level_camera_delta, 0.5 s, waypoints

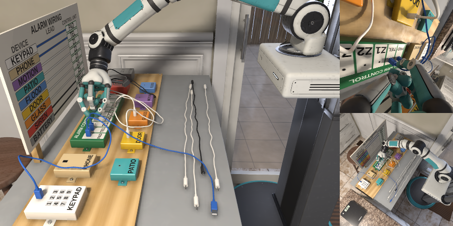R -259 443 791, -6 74 -67, -66 -53 -53, 22, tips 0 32 88, 13 -5 146, -4 -9 126, -9 12 146, 18 4 104. Base. Camera 1377, -1 49 87, 100 1 0

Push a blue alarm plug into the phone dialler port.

R567405457483556460504t500496512i500500500m492493486r500499500l503502490 B500500500
